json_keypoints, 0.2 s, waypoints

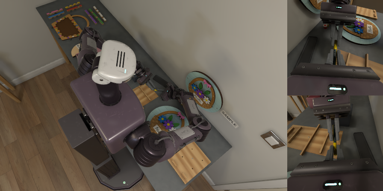R 454 134 917, -24 77 -59, 96 29 0, 11. L 441 177 920, 24 -77 -59, -96 -29 0, 11. Base. Camera -47 -308 2063, 30 36 -88, 81 -58 4
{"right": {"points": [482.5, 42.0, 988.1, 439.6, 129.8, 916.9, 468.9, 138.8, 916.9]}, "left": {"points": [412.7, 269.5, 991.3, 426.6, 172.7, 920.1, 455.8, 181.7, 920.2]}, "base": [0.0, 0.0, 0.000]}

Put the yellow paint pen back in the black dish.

{"right": {"points": [483.4, 40.4, 988.2, 430.5, 125.2, 916.9, 479.9, 140.3, 916.9]}, "left": {"points": [411.8, 272.7, 991.3, 430.6, 177.3, 920.2, 450.1, 183.3, 920.2]}}
